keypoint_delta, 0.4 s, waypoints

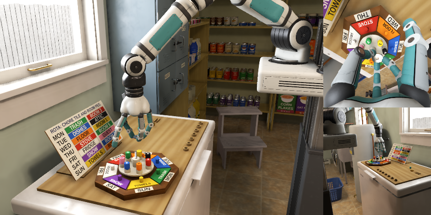R -93 417 919, 0 100 1, 89 0 -46, 23, tips 0 -17 146, 89 -29 145, 12 16 146, -12 16 146, -89 -29 145. Base. Camera 568, 0 32 95, 100 1 0

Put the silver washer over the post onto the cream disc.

R496532469512500490489500508t500510495i500500500m495494496r506494496l500500500
